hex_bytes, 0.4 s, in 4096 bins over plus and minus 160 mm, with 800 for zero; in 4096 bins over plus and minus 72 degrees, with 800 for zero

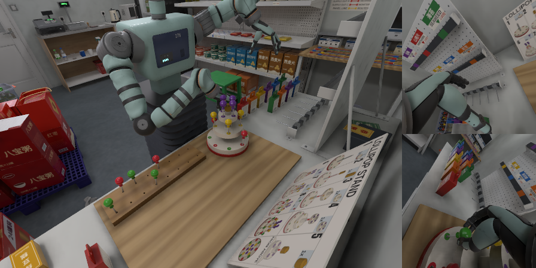R 79 461 743, 3 99 -16, 98 -1 18, 21, tips 13 22 104, 18 56 105, 3 55 106. L 235 220 805, 0 100 0, -96 0 28, 81, tips 13 10 103, 18 -89 104, 3 -90 105. Base. Camera 577, -4 61 79, 100 7 0

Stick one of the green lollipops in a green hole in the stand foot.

80F800845800800800AAF7FE7B68058018448037FF843804800800800800800800000800800800800800800800800800800800800
